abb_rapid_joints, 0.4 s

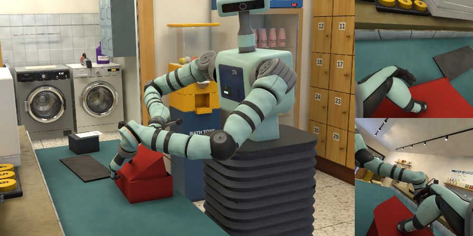R joints 52 56 -76 124 -20 -26 118, 399 5 158, 14 69 -71, 66 47 59, 41, tips 15 2 105, 13 75 105, 5 37 62. L joints 52 24 -40 77 91 -82 94, 519 -9 90, -44 -71 -55, -77 -1 63, 52, tips 10 -9 104, 18 -73 105, 3 -73 105. Torso joints 263. Base. Camera 874 1444 588, -35 -91 -21, -93 37 -2
T_ROB_R: MoveAbsJ [52.4,55.5,-75.8,124.4,-19.7,-25.7,118.3], vmax, fine, tool0;
T_ROB_R: g_MoveTo 41.1;
T_ROB_R: Set_thumb [15.1,2.2,104.7];
T_ROB_R: Set_index [12.9,75.2,105.3];
T_ROB_R: Set_middle [5.4,36.6,62.2];
T_ROB_L: MoveAbsJ [52.1,24.5,-39.9,76.6,91.3,-81.6,93.6], vmax, fine, tool0;
T_ROB_L: g_MoveTo 51.8;
T_ROB_L: Set_thumb [10.5,-8.7,104.5];
T_ROB_L: Set_index [17.7,-73.1,105.1];
T_ROB_L: Set_middle [3.3,-73.2,105.2];
Set_torso [262.6];
Set_base [0.0,0.0,0.0];

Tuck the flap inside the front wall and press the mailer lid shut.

T_ROB_R: MoveAbsJ [48.8,51.7,-73.0,117.8,-21.7,-26.4,118.4], vmax, fine, tool0;
T_ROB_R: g_MoveTo 39.8;
T_ROB_R: Set_thumb [11.4,4.2,103.7];
T_ROB_R: Set_index [13.0,75.4,105.3];
T_ROB_R: Set_middle [5.4,36.4,61.4];
T_ROB_L: MoveAbsJ [52.0,24.4,-39.9,76.5,91.2,-81.4,93.4], vmax, fine, tool0;
T_ROB_L: g_MoveTo 52.8;
T_ROB_L: Set_thumb [10.0,-8.5,104.6];
T_ROB_L: Set_index [17.7,-73.2,105.1];
T_ROB_L: Set_middle [3.3,-73.3,105.3];
